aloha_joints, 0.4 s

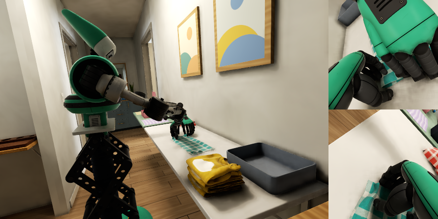R joints 59 6 -79 59 84 -54 -51, 464 112 17, 1 -5 -100, -6 100 -5, 33, tips 15 23 124, 21 71 125, 4 71 125, -12 71 122, -27 73 109. L joints 60 24 -68 46 102 -62 -80, 565 133 17, 1 -1 -100, -11 99 -1, 33, tips 15 -23 124, 21 -71 125, 4 -70 125, -12 -71 121, -27 -73 109. Torso joints 329. Base. Camera 102 -948 408, 27 95 -16, 95 -29 -9
[1.045, 0.427, -1.180, 0.799, 1.779, -1.087, -1.390, 0.34, 0.015, -0.023, 0.124, 0.021, -0.071, 0.125, 0.004, -0.070, 0.125, -0.012, -0.071, 0.121, -0.027, -0.073, 0.109, 1.036, 0.103, -1.378, 1.037, 1.460, -0.951, -0.892, 0.34, 0.015, 0.023, 0.124, 0.021, 0.071, 0.125, 0.004, 0.071, 0.125, -0.012, 0.071, 0.122, -0.027, 0.073, 0.109, 0.329, 0.000, 0.000, 0.000]

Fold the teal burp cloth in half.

[1.040, 0.421, -1.178, 0.787, 1.779, -1.085, -1.400, 0.34, 0.015, -0.023, 0.124, 0.021, -0.071, 0.125, 0.004, -0.071, 0.125, -0.012, -0.070, 0.121, -0.028, -0.072, 0.109, 1.032, 0.097, -1.377, 1.023, 1.461, -0.947, -0.903, 0.34, 0.015, 0.023, 0.124, 0.021, 0.070, 0.125, 0.004, 0.071, 0.125, -0.013, 0.071, 0.122, -0.028, 0.073, 0.109, 0.329, 0.000, 0.000, 0.000]
